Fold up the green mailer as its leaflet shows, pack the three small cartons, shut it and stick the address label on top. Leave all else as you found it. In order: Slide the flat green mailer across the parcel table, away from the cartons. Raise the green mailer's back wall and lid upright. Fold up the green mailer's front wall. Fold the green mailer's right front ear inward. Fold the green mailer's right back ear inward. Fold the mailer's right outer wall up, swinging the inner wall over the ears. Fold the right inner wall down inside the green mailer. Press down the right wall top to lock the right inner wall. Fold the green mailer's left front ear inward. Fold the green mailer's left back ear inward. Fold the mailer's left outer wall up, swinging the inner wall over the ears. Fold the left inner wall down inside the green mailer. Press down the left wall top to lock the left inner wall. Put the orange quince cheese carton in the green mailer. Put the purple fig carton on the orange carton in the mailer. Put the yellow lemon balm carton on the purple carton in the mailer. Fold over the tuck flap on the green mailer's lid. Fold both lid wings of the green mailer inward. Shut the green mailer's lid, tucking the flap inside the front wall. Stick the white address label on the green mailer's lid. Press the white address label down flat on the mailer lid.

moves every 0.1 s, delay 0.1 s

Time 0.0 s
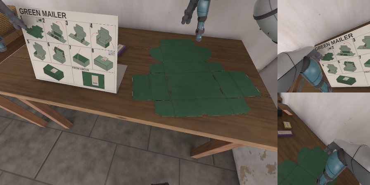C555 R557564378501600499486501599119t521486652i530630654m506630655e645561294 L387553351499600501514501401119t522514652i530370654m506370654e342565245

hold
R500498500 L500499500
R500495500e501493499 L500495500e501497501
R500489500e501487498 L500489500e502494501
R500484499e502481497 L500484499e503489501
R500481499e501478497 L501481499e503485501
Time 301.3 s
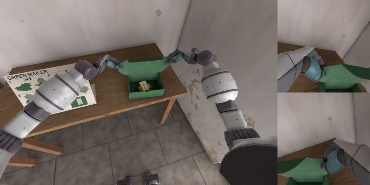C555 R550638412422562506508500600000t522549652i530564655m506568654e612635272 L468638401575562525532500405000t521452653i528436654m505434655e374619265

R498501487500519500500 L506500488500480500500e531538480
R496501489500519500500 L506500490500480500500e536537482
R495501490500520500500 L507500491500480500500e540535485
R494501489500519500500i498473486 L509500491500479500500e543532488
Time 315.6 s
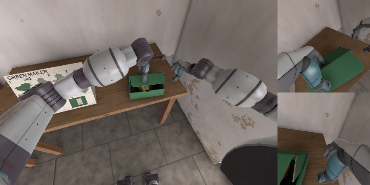C555 R561654398469595510504490599070t521513653i530603655m506603654e649596276 L507637379503599483511483402070t521487653i530397654m506396655e406599311

R489509517499480497500 L501500500
R488509517499480497500 L506500501
R487509517498480497500 L512499501i500501500
R487510517498480496500 L516499502t500497499i500504500m500502499
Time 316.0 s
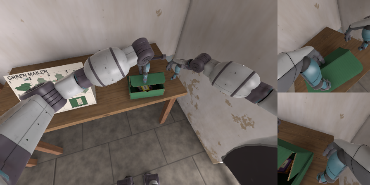C555 R557658404472596500475493597070t521513653i530603655m506603654e645594286 L509637379503598483511483402070t521487654i530397654m506396655e408599312

R488509517499480496500 L517499502t500495499
R487509517499480497500 L517499502501500500500t500500499i500499500m501500500
R488509517499480497500 L516499501m500499501
R486510515499480496500 L516499501i500497500e513497507
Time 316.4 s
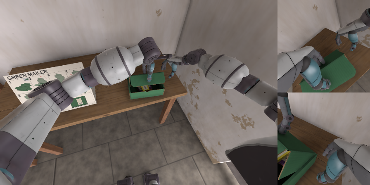C555 R552662411478597491449497586070t521513653i530603655m506603654e636595297 L515636380503599484511483402068t521485653i530398654m506397654e414599314

R485511513499481496500 L516499502i500498500
R482513506499486497500 L517499502i500499500
R480516497499492498500e485505511 L517500501i499500500
R480516490500496499500 L516500501i500501500
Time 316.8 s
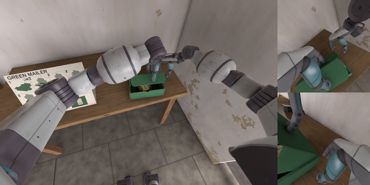C555 R545668413485598485433500574070t521513653i530603655m506603654e627598305 L522636381503599484511483402070t521487653i530396654m505396655e420598316

R483513489 L516499501501500500500m500501499
R489509492 L511499500
R495503497 L504500500
hold
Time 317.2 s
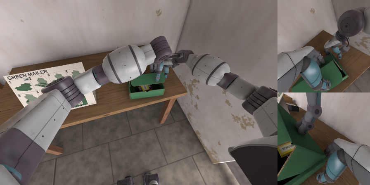C555 R540671410485598486432500573070t521513653i530603655m506603654e625600305 L526636381503599485512484402070t521487653i530397654m505397654e424598318

hold
hold
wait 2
R500499499 L499500499
hold
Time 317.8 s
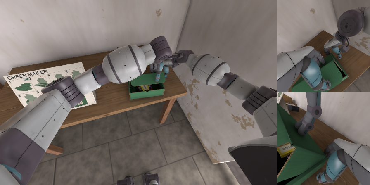C555 R540671410485598486432500573070t521513653i530603655m506603654e626600305 L526636381503599485511484402069t521487653i530397654m505397654e423598318

Lm500500501
hold
Li499500501
R500501499 L501503499502500501500t500496500
R500501497 L502508497507499501500t500495500i500501500
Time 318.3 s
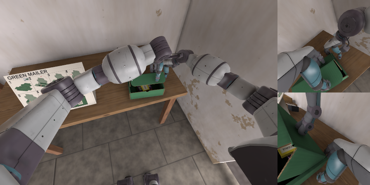C555 R541671410485598486432500573070t521513653i530603655m506603654e626600305 L526635381503599485511485402070t521487653i530396655m505396655e423598317

R500500495 L503511496511499502500i500499500
R499499495 L502510495512500502500t500495500
R499499497 L501506495512500502500i500498500
R500500498500499500500 L501505495512500502500e494502497
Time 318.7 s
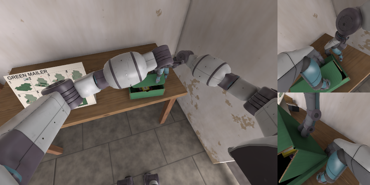C555 R540671408485598486432500573070t521513653i530603655m506603654e627600304 L527639380500600499512499401065t521482653i529396655m505396655e422601316

R500501498 L501505496513500502500t501496500i500504499m500503499
R500500499 L501504495516500503500t501497500i500504500
L501505494517500503500t501496500i500504500
L501505493518500503500t500496500i500503500m500503500
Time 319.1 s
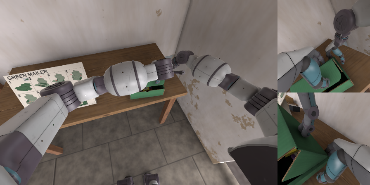C555 R540671407485598486431500572070t521513653i530603655m506603654e627600304 L527640379497598519512519403059t521478653i529398655m505398654e420602314

L501505494518500503500i500503500e497505496
L501506494519501503500i500503500m500503500e499504497
L501506495519501503500t500497500i500504500m500503500e500505497
L500506494519500503500m500503500e502507496
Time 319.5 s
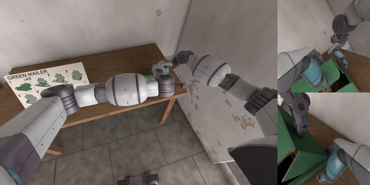C555 R540671407485598486431500572070t521513653i530603655m506603654e627600304 L527641378493590543510544411054t521475653i529400655m506401654e419604313

L500507496518500503500t501497500i500503500m500503500e504506497
L500509499515500503500t501497500i500504500m500503500
Ri500499500 L500511503t500496500i500504500m500503500
L499512508498500500500t500495499i500505499m500504499
